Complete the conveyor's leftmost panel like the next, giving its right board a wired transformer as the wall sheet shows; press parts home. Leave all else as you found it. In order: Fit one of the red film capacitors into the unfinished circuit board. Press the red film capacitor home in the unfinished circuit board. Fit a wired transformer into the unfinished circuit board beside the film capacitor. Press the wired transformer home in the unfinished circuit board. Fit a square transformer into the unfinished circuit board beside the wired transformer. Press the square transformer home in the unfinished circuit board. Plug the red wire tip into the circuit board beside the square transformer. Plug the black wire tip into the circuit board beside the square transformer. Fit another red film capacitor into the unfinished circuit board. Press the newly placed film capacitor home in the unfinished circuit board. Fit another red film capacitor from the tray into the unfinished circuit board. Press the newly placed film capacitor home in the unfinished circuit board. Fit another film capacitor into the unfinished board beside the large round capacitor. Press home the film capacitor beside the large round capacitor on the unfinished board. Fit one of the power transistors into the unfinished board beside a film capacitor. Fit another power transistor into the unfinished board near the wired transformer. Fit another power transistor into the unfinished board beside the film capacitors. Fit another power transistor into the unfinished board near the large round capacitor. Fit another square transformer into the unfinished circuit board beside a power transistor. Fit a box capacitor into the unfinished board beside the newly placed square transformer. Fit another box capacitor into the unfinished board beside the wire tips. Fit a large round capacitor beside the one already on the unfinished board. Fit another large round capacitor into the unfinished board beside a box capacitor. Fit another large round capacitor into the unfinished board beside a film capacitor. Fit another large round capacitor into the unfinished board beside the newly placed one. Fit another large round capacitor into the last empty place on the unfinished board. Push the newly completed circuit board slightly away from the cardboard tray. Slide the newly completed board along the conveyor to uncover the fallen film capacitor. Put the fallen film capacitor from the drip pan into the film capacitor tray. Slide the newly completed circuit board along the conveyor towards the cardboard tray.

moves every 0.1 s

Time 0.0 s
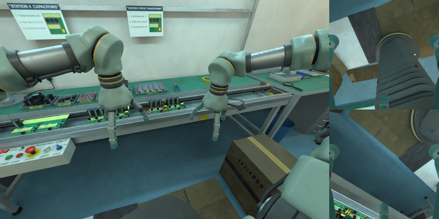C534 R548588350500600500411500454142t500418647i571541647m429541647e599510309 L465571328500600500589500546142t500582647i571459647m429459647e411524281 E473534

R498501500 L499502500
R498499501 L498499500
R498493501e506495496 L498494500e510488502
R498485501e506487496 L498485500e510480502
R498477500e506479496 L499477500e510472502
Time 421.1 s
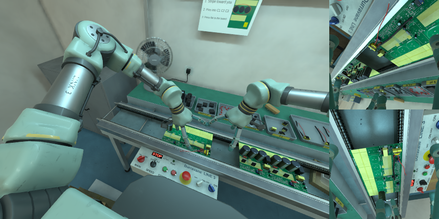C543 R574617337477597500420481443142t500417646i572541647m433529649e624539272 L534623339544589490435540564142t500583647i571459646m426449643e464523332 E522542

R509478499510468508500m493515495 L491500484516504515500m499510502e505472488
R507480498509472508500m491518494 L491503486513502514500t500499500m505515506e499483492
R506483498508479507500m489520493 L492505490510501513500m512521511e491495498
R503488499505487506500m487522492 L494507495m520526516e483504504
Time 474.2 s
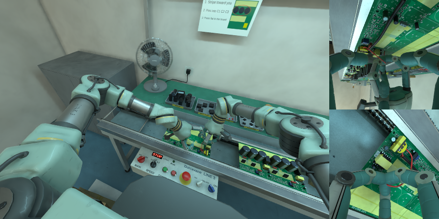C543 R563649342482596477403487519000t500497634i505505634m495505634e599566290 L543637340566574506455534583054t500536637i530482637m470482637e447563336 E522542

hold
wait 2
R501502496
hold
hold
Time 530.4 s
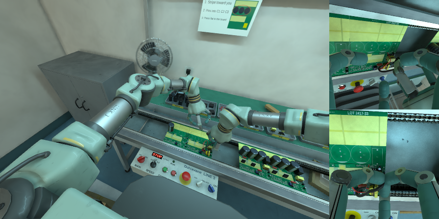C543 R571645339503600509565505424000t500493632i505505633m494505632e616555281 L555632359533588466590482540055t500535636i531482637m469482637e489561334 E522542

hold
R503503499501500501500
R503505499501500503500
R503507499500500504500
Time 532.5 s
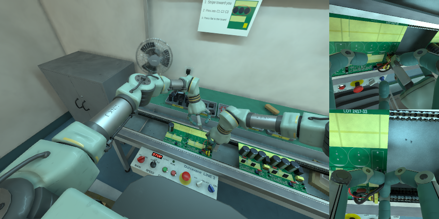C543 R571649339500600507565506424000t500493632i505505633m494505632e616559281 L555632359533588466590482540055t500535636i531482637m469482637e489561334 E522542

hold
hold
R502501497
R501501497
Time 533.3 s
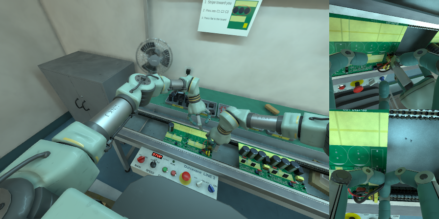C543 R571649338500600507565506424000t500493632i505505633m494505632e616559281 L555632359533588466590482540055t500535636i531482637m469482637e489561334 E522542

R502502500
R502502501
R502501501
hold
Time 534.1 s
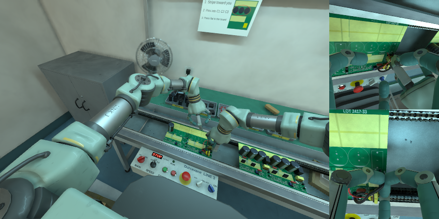C543 R571649339500600507565506424000t500493632i505505633m494505632e616559281 L555632359533588466590482540055t500535636i531482637m469482637e489561334 E522542

R501502497
R501502497
hold
R502501499
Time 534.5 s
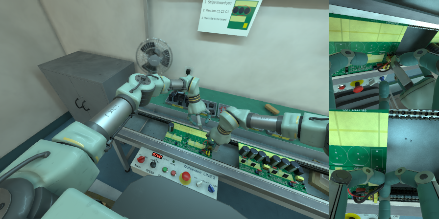C543 R571649338500600507565506424000t500493632i505505633m494505632e616559281 L555632359533588466590482540055t500535636i531482637m469482637e489561334 E522542

R502501500
R502501501
R502501501
hold
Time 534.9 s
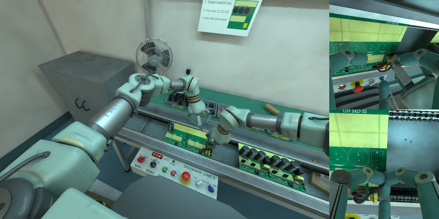C543 R571649339500600507565506424000t500493632i505505633m494505632e616559281 L554632359533588466590482540055t500535636i531482637m469482637e489561334 E522542

hold
R502502498
R502502497
R502502496
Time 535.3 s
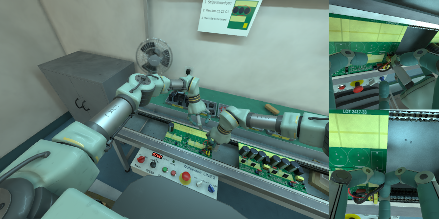C543 R571649339500600507565506424000t500493632i505505633m494505632e616559281 L554632359533588466590482540055t500535636i531482637m469482637e489561334 E522542

R501501496
hold
hold
R502501499
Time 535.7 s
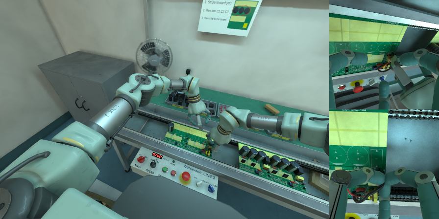C543 R571649338500600507565506424000t500493632i505505633m494505632e616559281 L554632359533588466590482540055t500535636i531482637m469482637e489561334 E522542

R502501500
R503501501
R502502501
hold
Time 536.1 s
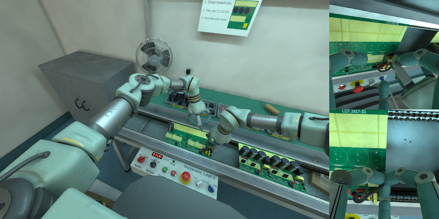C543 R571649339500600507565506424000t500493632i505505633m494505632e616559281 L554632359533588466590482540055t500535636i531482637m469482637e489561334 E522542

R500502498
hold
hold
hold
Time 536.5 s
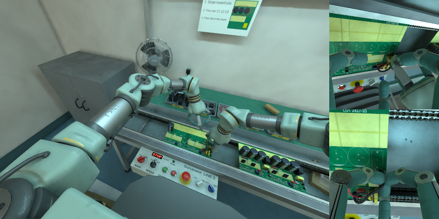C543 R571649339500600507565506424000t500493632i505505633m494505632e616559281 L555632359533588466590482540055t500535636i531482637m469482637e489561334 E522542

hold
R502501499
hold
R503501499
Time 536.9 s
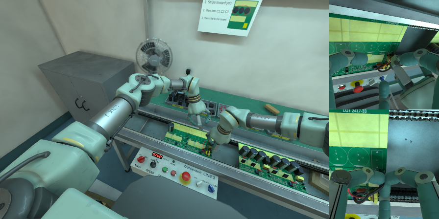C543 R571649339500600507565506424000t500493632i505505633m494505632e616559281 L554632359533588466590482540055t500535636i531482637m469482637e489561334 E522542

R503501498
hold
hold
R502501499
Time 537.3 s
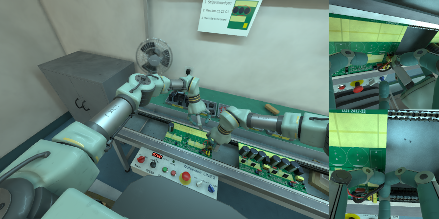C543 R571649339500600507565506424000t500493632i505505633m494505632e616559281 L554632359533588466590482540055t500535636i531482637m469482637e489561334 E522542

hold
hold
hold
hold
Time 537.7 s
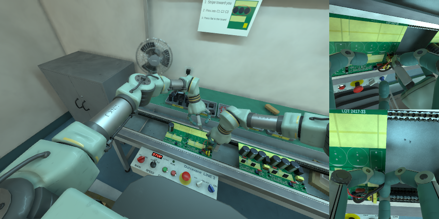C543 R572649339500600507565506424000t500493632i505505633m494505632e616559281 L555632359533588466590482540055t500535636i531482637m469482637e489561334 E522542

R502502499
R503502499
hold
hold
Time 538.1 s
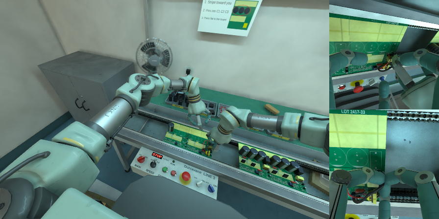C543 R572649339500600507565506424000t500493632i505505633m494505632e616559281 L555632359533588466590482540055t500535636i531482637m469482637e489561334 E522542

hold
R501501498
hold
R501500498
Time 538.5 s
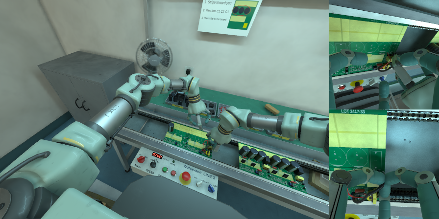C543 R572649339500600507565506424000t500493632i505505633m494505632e616559281 L554632359533588466590482540055t500535636i531482637m469482637e489561334 E522542

R501500499
R500499499
hold
hold
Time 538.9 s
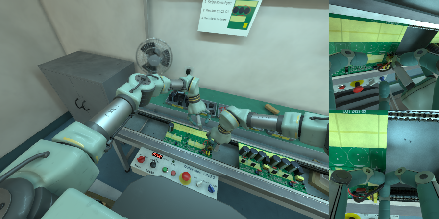C543 R571648339500600507565506424000t500493632i505505633m494505632e616559281 L554632359533588466590482540055t500535636i531482637m469482637e489561334 E522542

hold
hold
hold
hold
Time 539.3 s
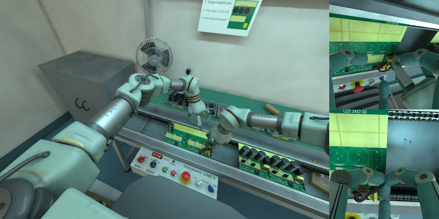C543 R571648339500600507565506424000t500493632i505505633m494505632e616559281 L555632359533588466590482540055t500535636i531482637m469482637e489561334 E522542

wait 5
R502502498
hold
hold
hold
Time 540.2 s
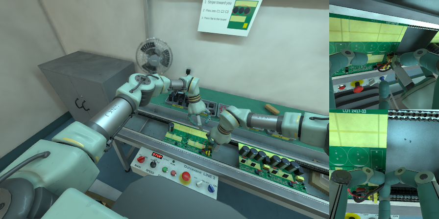C543 R571649339500600507565506424000t500493632i505505633m494505632e616559281 L554632359533588466590482540055t500535636i531482637m469482637e489561334 E522542

hold
R501501499
hold
hold
R501501498
hold
hold
hold
hold
R502501499
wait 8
R502502499
hold
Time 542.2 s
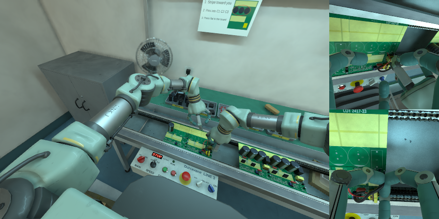C543 R571649339500600507565506424000t500493632i505505633m494505632e616559281 L554632359533588466590482540055t500535636i531482637m469482637e489561334 E522542

hold
hold
R501502499
hold
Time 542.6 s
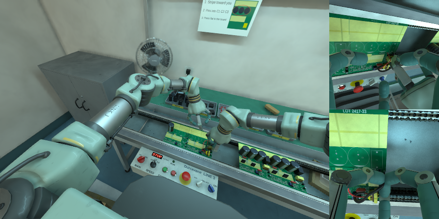C543 R571649339500600507565506424000t500493632i505505633m494505632e616559281 L554632359533588466590482540055t500535636i531482637m469482637e489561334 E522542

R501503498
hold
hold
hold
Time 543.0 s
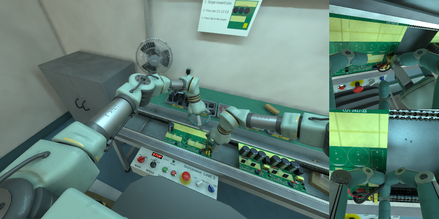C543 R571649339500600507565506424000t500493632i505505633m494505632e616559281 L554632359533588466590482540055t500535636i531482637m469482637e489561334 E522542

R502502499
hold
hold
hold
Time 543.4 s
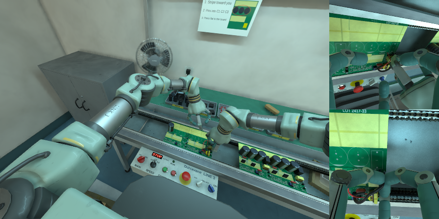C543 R571649339500600507565506424000t500493632i505505633m494505632e616559281 L555632359533588466590482540055t500535636i531482637m469482637e489561334 E522542

hold
R501501499
hold
hold
hold
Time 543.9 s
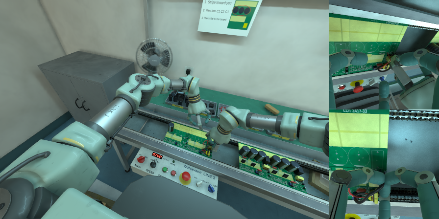C543 R571649339500600507565506424000t500493632i505505633m494505632e616559281 L555632359533588466590482540055t500535636i531482637m469482637e489561334 E522542

hold
hold
R501501499
hold
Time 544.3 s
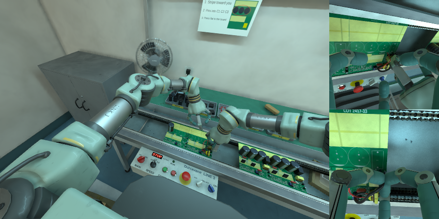C543 R571649339500600507565506424000t500493632i505505633m494505632e616559281 L555632359533588466590482540055t500535636i531482637m469482637e489561334 E522542

hold
hold
hold
R501501498
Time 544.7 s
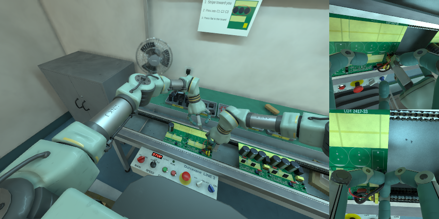C543 R571649339500600507565506424000t500493632i505505633m494505632e616559281 L555632359533588466590482540055t500535636i531482637m469482637e489561334 E522542

hold
hold
R502501499
hold
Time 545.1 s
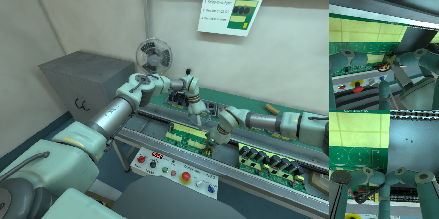C543 R571649339500600507565506424000t500493632i505505633m494505632e616559281 L554632359533588466590482540055t500535636i531482637m469482637e489561334 E522542

hold
hold
hold
R501501498
hold
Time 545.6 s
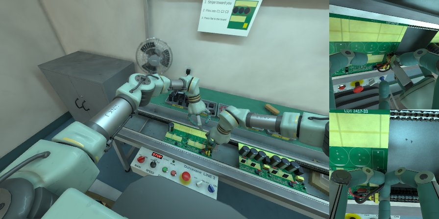C543 R571649339500600507565506424000t500493632i505505633m494505632e616559281 L554632359533588466590482540055t500535636i531482637m469482637e489561334 E522542

hold
R502501498
hold
hold
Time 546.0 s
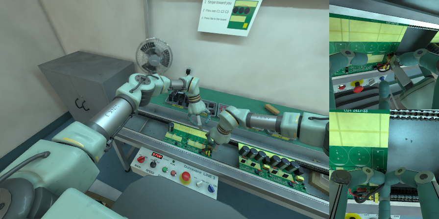C543 R571649339500600507565506424000t500493632i505505633m494505632e616559281 L554632359533588466590482540055t500535636i531482637m469482637e489561334 E522542

R501501498
hold
hold
hold
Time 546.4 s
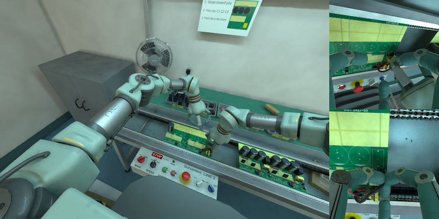C543 R571649338500600507565506424000t500493632i505505633m494505632e616559281 L554632359533588466590482540055t500535636i531482637m469482637e489561334 E522542

hold
hold
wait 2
R502502498
hold
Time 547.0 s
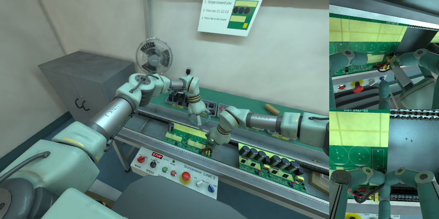C543 R571649338500600507565506424000t500493632i505505633m494505632e616559281 L554632359533588466590482540055t500535636i531482637m469482637e489561334 E522542

hold
R502502499
hold
R502502499
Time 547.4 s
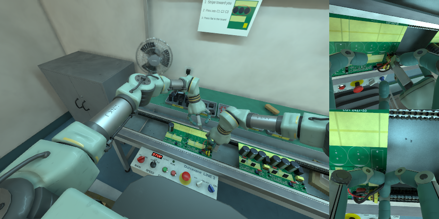C543 R571649338500600507565506424000t500493632i505505633m494505632e616559281 L554632359533588466590482540055t500535636i531482637m469482637e489561334 E522542

hold
hold
hold
hold
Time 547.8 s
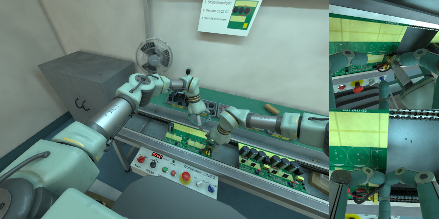C543 R571649338500600507565506424000t500493632i505505633m494505632e616559281 L554632359533588466590482540055t500535636i531482637m469482637e489561334 E522542

R502502499
hold
R502502499
R502502499
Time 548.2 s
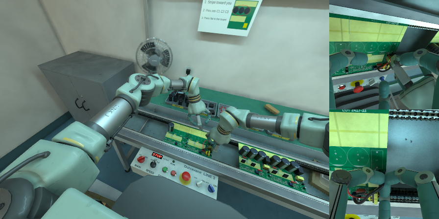C543 R571649339500600507565506424000t500493632i505505633m494505632e616559281 L554632359533588466590482540055t500535636i531482637m469482637e489561334 E522542

hold
hold
R502502498
hold
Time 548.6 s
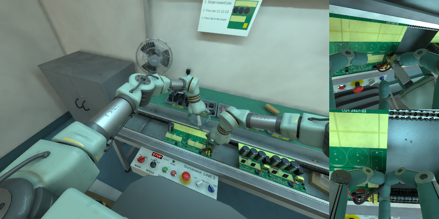C543 R571650339500600507565506424000t500493632i505505633m494505632e616560281 L554632359533588466590482540055t500535636i531482637m469482637e489561334 E522542

hold
R501502499
hold
hold
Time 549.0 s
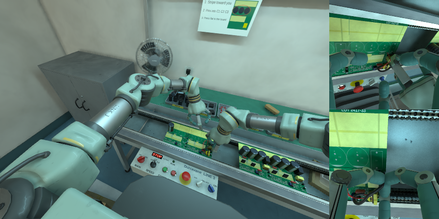C543 R571650339500600507565506424000t500493632i505505633m494505632e616560281 L554632359533588466590482540055t500535636i531482637m469482637e489561334 E522542

hold
hold
R502502499
R502503499
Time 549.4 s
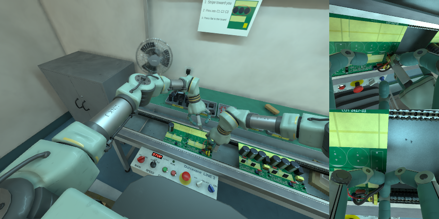C543 R571650339500600507565506424000t500493632i505505633m494505632e616560281 L554632359533588466590482540055t500535636i531482637m469482637e489561334 E522542

hold
R502503498
R502504498
hold
hold
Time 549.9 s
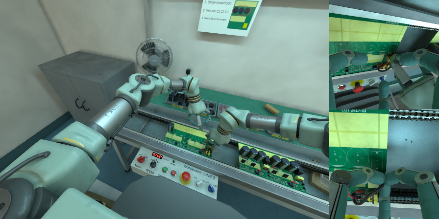C543 R571650339500600507565506424000t500493632i505505633m494505632e616560281 L555632359533588466590482540055t500535636i531482637m469482637e489561334 E522542

R502503498
R502502498
hold
R502501499500500501500
R503501498500500504500
R504501498500500506500
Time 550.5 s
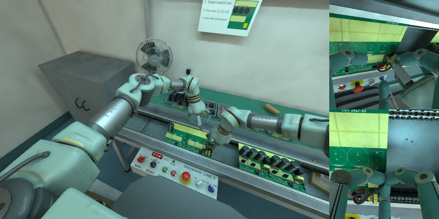C543 R571650338497600507565507424000t500493632i505505633m494505632e617560280 L555632359533588466590482540055t500535636i531482637m469482637e489561334 E522542

R504502498501500506500
R504502499501500506500
hold
R502502499
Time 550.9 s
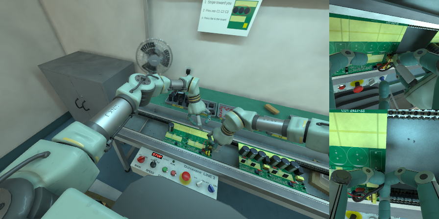C543 R572650339491599508564512424000t500493632i505505633m494505632e620562278 L554632359533588466590482540055t500535636i531482637m469482637e489561334 E522542

R501503499500500501500
hold
R502503499
hold
hold
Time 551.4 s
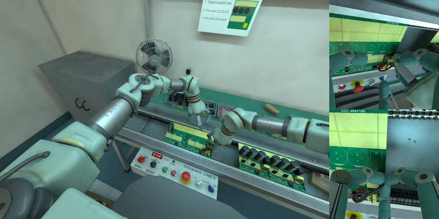C543 R572650339490599508564512424000t500493632i505505633m494505632e620563278 L554632359533588466590482540055t500535636i531482637m469482637e489561334 E522542

R501503498
hold
R501503499
R502503499
hold
R501504498
